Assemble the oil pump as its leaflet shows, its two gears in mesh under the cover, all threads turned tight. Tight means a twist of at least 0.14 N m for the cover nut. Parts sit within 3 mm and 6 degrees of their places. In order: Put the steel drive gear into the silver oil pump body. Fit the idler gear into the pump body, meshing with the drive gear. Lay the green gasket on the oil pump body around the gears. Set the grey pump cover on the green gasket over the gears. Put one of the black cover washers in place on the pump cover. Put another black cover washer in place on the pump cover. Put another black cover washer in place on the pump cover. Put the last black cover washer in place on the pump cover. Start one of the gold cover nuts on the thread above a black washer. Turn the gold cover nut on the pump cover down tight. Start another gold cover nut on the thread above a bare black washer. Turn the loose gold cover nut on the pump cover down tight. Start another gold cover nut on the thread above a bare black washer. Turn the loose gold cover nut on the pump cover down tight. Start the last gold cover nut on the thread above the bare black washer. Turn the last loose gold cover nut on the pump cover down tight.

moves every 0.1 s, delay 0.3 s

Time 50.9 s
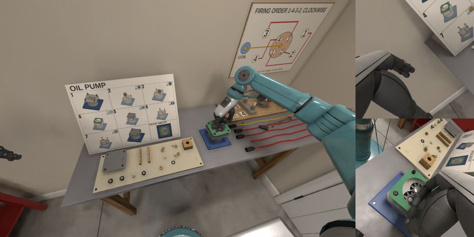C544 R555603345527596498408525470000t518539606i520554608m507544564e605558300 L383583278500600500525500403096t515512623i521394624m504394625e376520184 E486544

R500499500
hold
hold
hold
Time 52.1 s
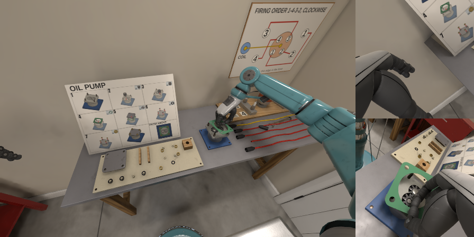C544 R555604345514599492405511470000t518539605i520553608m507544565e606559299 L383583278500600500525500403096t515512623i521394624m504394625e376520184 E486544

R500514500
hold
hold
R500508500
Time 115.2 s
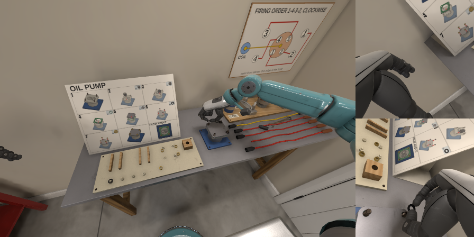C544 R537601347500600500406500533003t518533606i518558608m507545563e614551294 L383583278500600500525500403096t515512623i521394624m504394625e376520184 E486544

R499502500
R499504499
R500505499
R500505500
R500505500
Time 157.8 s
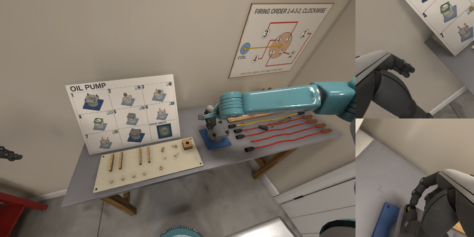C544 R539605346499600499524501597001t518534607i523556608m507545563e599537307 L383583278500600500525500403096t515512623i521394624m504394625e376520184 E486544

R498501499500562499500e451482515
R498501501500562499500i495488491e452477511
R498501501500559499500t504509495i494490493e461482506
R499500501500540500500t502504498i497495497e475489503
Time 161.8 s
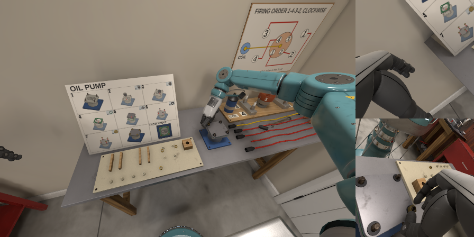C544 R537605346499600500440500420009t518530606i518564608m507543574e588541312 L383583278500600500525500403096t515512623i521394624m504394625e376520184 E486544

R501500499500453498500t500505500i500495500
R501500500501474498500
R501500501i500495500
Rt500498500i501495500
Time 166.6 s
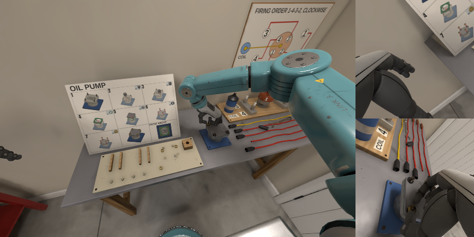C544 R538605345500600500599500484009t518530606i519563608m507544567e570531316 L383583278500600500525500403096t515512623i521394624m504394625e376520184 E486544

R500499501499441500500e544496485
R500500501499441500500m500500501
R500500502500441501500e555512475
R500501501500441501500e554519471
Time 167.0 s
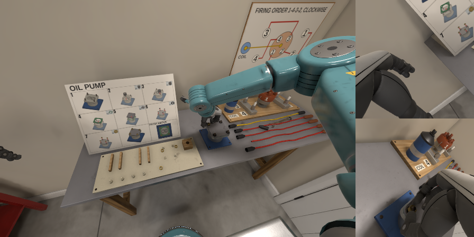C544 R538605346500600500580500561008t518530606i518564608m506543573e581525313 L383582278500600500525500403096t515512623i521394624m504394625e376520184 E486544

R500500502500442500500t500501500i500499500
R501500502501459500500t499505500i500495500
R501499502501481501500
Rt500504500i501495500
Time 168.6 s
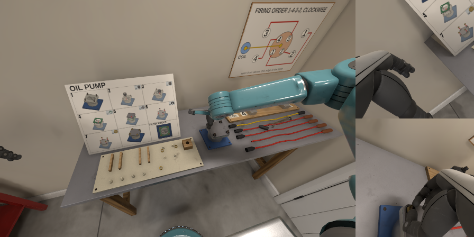C544 R539605346500600499543501590001t517534606i518557608m506543569e595532308 L383583278500600500525500403096t515512623i521394624m504394625e376520184 E486544

R499501499500525500500t501510495i502490494
R499501500500518500500t501505498i501495498m500500499
Rt500499500i500500501m500500502
Ri500501500
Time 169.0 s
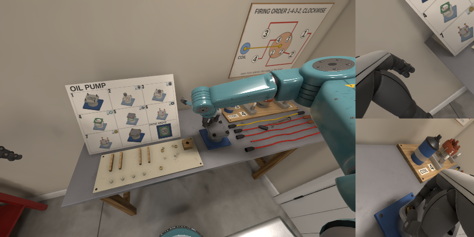C544 R538605346499600500582500557001t517534606i518557609m506544566e584534314 L383583278500600500525500403096t515512623i521394624m504394625e376520185 E486544

Rt500498500i499502500
Rt500497500i499503499
Rt500495501i499504500
Rt500498500i499505500m500500502
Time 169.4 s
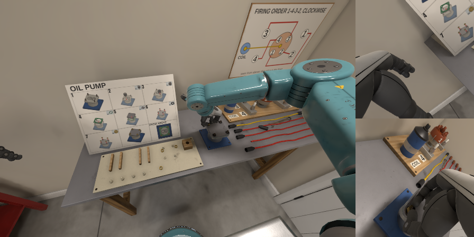C544 R538605346499600500590500543002t517533606i518558609m506543566e581536315 L383583278500600500525500403096t515512623i521394624m504394625e376520185 E486544

R500500500500493500500m500500504
R500500501500473500500i500502499m500500505e517491494
R500500502500453500500i500500499m500500505
R501499501500444500500m500500502
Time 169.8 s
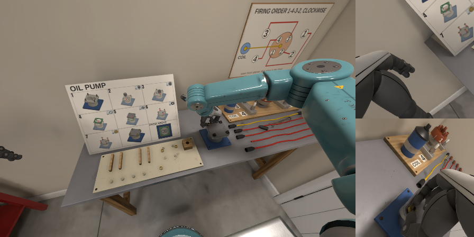C544 R538605346500600500590500544009t517529607i518563609m506543568e582535314 L383583278500600500525500403096t515512623i521394624m504394625e376520184 E486544

R500500501500443500500m500500502e546495477
R500501501500443500500
R500500501500449500500
R500499500500470500500
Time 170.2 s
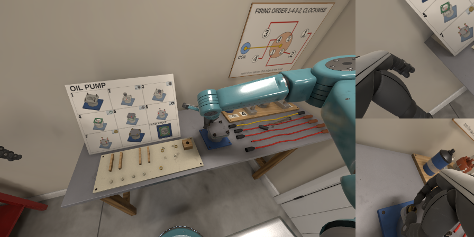C544 R538605346500600500553500584009t517530606i518564608m506543573e592533310 L383583278500600500525500403096t515512623i521394624m504394625e376520184 E486544

Rt501504500i501496500
Rt501505500i501495500
Ri500495500
R501500500500500500500i500495500
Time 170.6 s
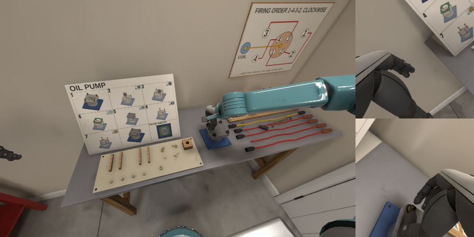C544 R538605346501600500490500599009t517530606i518564608m506543574e607533301 L383583278500600500525500403096t515512623i521394624m504394625e376520184 E486544

Rt500497500i501495500
Rt499498499i500498499
R500501500t500501498i501497497m500500499
Ri500498498m500500498
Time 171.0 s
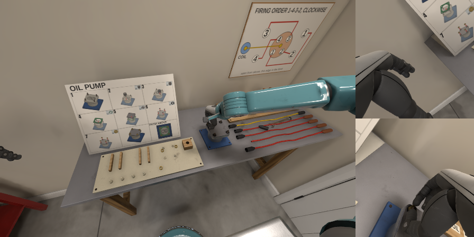C544 R538605346501600500489501599002t518534607i518559608m506543574e607533301 L383583278500600500525500403096t515512623i521394624m504394625e376520184 E486544

Rt500503499i500496498
Rt500503499m500500498
R500500500500504500500t500504499i501495498
R500500500500514500500i501494497m500500498e491497507
R500501500500522500500t501505498i502493497
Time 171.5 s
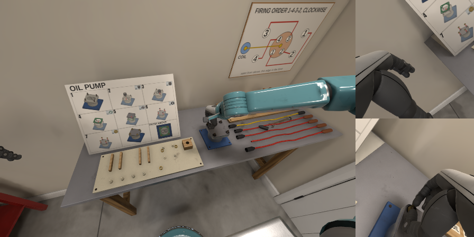C544 R538605346501600500489501599002t518534606i518558608m506543572e607533301 L383583278500600500525500403096t515512623i521394624m504394625e376520184 E486544

R500501499500525500500
R500501499500524500500t501507497i501492496m500500499
R500501499500522500500e483499511
R500501499500520500500t502508496i501491495
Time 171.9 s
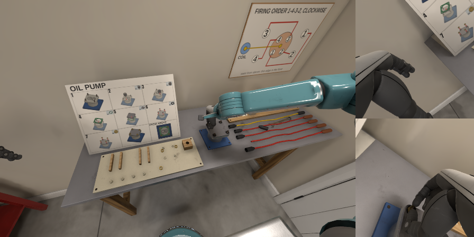C544 R538605346500600499506501600001t517534606i519558608m506543570e604532303 L383583278500600500525500403096t515512623i521394624m504394625e376520185 E486544

R500501499500519500500
R500501499500518500500t503509495i502490494m500501499
R500501499500517500500
R500501499500517500500t503510495i502489494m500500498e485501507
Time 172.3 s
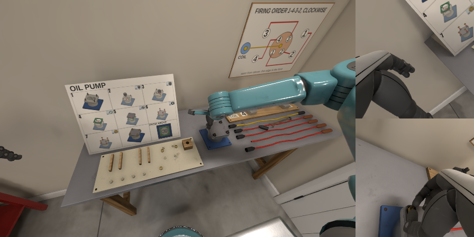C544 R538605346500600499537500593001t516534606i518558608m506543569e597532308 L383583278500600500525500403096t515512623i521394624m504394625e376520184 E486544

R500501499500516500500
R500501499500515500500t503511494i502488493m500500499
R499501500500515500500
R499501500500514500500t502513493i498487492m500500499
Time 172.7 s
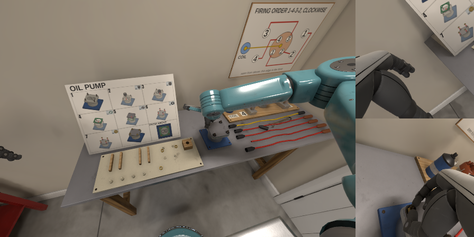C544 R538605346500600500559500581002t517534606i519558608m506544568e591533311 L383583278500600500525500403096t515512623i521394624m504394625e376520184 E486544

R499501501500514500500
R500501500500514500500t505514492i496488492m500500499
R501501498499514500500e490499503
R502502498499512500500t506515491i501485490
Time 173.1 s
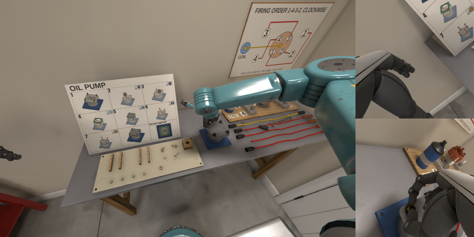C544 R538605346500600500575500566000t516534606i525556608m506544567e586534313 L383583278500600500525500403096t515512623i521394624m504394625e376520184 E486544

R501502497500508499500
Rt506516490i503484489m500500499
hold
R501502498499500500500t505517490i502483489m500501499
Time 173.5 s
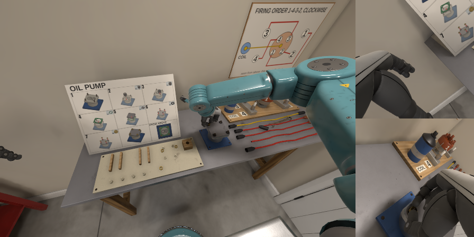C544 R538605346499600500586501551002t516534607i519558609m506544566e582534314 L383583278500600500525500403096t515512623i521394624m504394625e376520184 E486544

hold
hold
Rt502508496i501492496
Rt500499500i501500500m500499500
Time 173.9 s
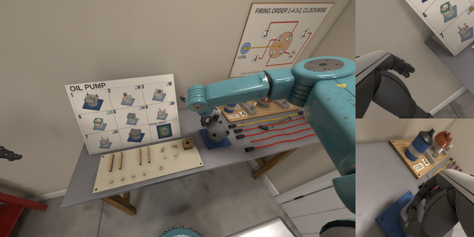C544 R538605346500600500587500549002t516534606i519558609m506544565e581534314 L383583278500600500525500403096t515512623i521394624m504394625e376520184 E486544

Ri500501500
Rt500498500i500502500
Rt500497501i500503500
R500500501t500495500i500504500
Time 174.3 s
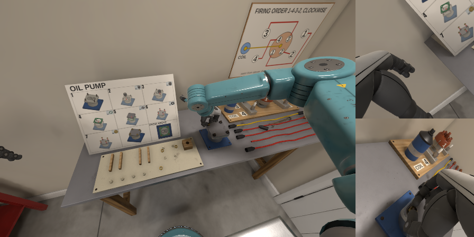C544 R538605346500600500587500549002t517534606i519558609m506545565e582534314 L383583278500600500525500403096t515512623i521394624m504394625e376520184 E486544

Rt500498500i499504500m500500501
Rm500500505
Rt501501500i499501499m500500506
Rm500500506
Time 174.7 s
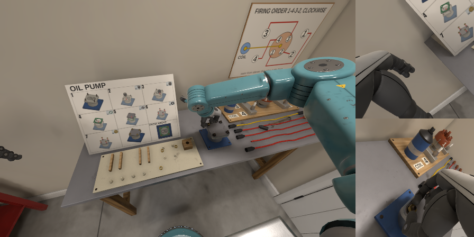C544 R538606346500600499587500549007t517530607i519561609m506544565e582535314 L383583278500600500525500403096t515512623i521394624m504394625e376520184 E486544

Rm500500504
Rm500500503
hold
hold
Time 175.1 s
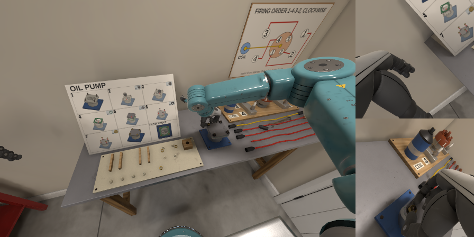C544 R538606346500600499587500549009t517530607i518564608m506544571e582535314 L383583278500600500525500403096t515512623i521394624m504394625e376520184 E486544

R500486500t500498500i499502500m500500501
R498475499500497500500
R487480494500483500500
R474493488500467500500
R466501484500456500500e501495499
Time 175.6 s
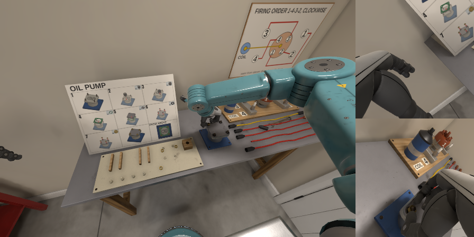C544 R538602346500600500587500549010t517529606i518565608m506544574e582532314 L383583278500600500525500403096t515512623i521394624m504394625e376520184 E486544

R463504482500451500500e504493498
R462506482500449501500e506497498
R462508482499448501500e506499497
R462511483499449500500
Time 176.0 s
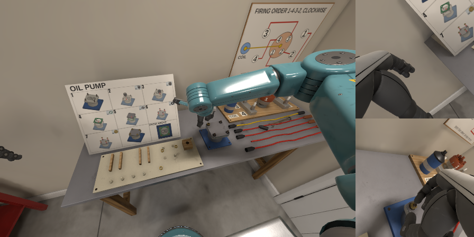C544 R529599342501600500561500579011t517528607i517566608m506544574e583530313 L383583278500600500525500403096t515512623i521394624m504394625e376520184 E486544

R462511483500449500500
R462514482500448501500e502506500
R462514483499448501500e498503502
R463514483499449501500e490498503
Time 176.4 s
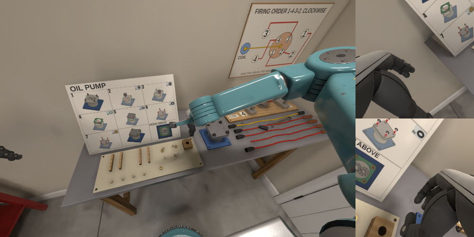C544 R513602335501600500492500600011t517528607i517566608m506544574e584530313 L383583279500600500525500403096t515512623i521394624m504394625e376520185 E486544

R463513483499450501500e480493505
R468510486500456501500e474488505
R474510488499464501500e469483504
R478509491499469501500e464479502
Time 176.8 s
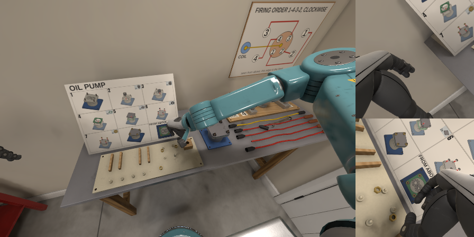C544 R498607326502600500426501568011t517528607i517566608m506544574e583530313 L383583278500600500525500403096t515512623i521394624m504394625e376520184 E486544

R485508495500473501500e475492502
R492508499501477501500e496518504
R496508500500479500500e511538505
R499508499500479500500e512545504
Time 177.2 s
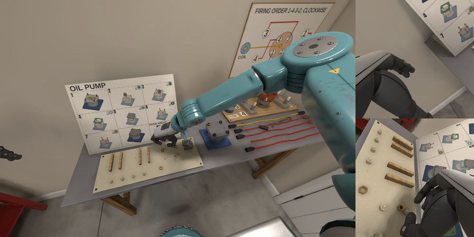C544 R486612321501600499402501518011t517528607i517566608m506544574e570524315 L383583278500600500525500403096t515512623i521394624m504394625e376520184 E486544

R499506499500484500500e508533501
R499503499500492500500e503515500
hold
hold
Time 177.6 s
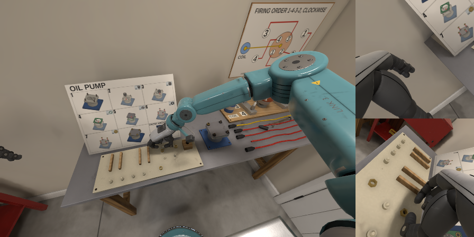C544 R483615320501600500401501486011t517528607i517566608m506544574e570535317 L383583278500600500525500403096t515512623i521394624m504394625e376520184 E486544

hold
R501506501500506501500
R501512501500511501500
R501514500500509500500
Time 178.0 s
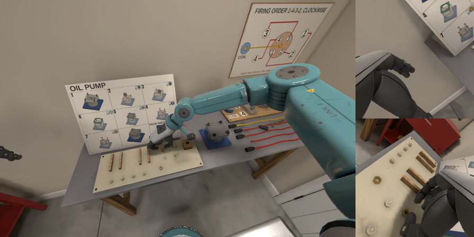C544 R483616320501600500402501479011t517528607i517566608m506544574e571539317 L383583278500600500525500403096t515512623i521394624m504394625e376520184 E486544

R500512500
R500508500
hold
hold
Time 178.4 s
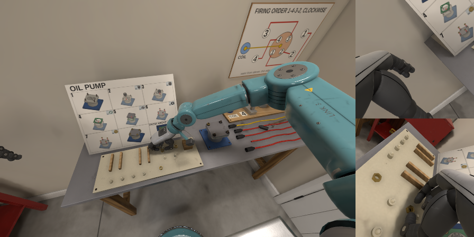C544 R484620320500600500400500490011t517528607i517566608m506544574e570538317 L383583278500600500525500403096t515512623i521394624m504394625e376520184 E486544

Rt500503500i500497500
Rt500505500i500495500
hold
Ri500495500
Rt500502500i500495500
Ri500495500
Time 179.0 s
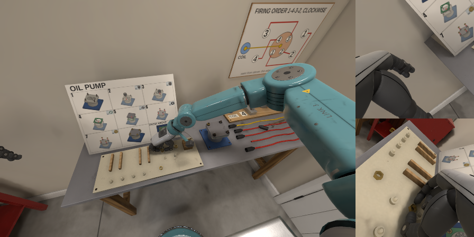C544 R484622321500600500400500490008t517531607i518563608m506544574e570540317 L383583278500600500525500403096t515512623i521394624m504394625e376520184 E486544

Rt500498499i500499499
Rt500501498i500498498m500500498
Rt501504497i501497497m500500497
Rm500500497
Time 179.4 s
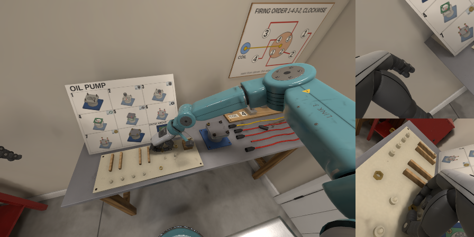C544 R483621321500600500400500490003t517533607i518558608m506544574e570539317 L383583278500600500525500403096t515512623i521394624m504394625e376520184 E486544

Rt501505498i501495498m500500497
Rt500504499m500500497
Rm500500497
Rm500500497
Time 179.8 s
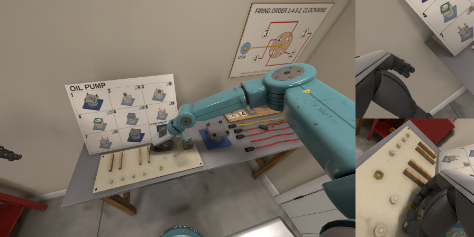C544 R484622321500600500400500490002t518534605i519558607m506544572e570540317 L383583278500600500525500403096t515512623i521394624m504394625e376520184 E486544

Rt500505498i501494498m500500497
hold
R500499500m500500497
R500496500
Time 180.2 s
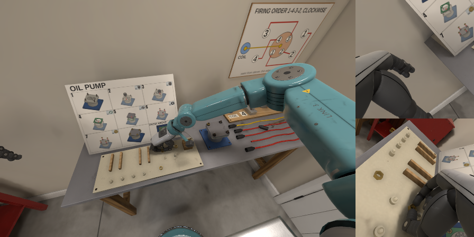C544 R484622321500600500400500490002t518534606i519558607m507544568e570539317 L383583278500600500525500403096t515512623i521394624m504394625e376520184 E486544

R500491500
R500487500m500501498
R500484500e503488499
R500482500e503487499
